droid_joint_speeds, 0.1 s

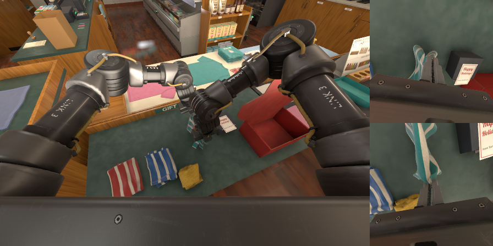R joints 101 2 -122 121 -68 -15 5, 427 -95 951, 22 -8 -97, 34 -93 15, 5. L joints 90 -2 -108 73 -60 0 6, 579 -43 952, 14 -19 -97, 33 -92 23, 2. Torso joints 817. Base. Head 0 54. Camera 123 -3 1503, 58 0 -81, 0 -100 0

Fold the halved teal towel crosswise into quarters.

[-0.21, -0.51, -0.10, -0.29, -0.18, -0.07, 0.28, 0.97, -0.19, 0.48, 0.01, 0.57, 0.32, -0.38, -0.04, 1.00, 0.001, 0.000, 0.000, 0.00, 0.00, 0.00]
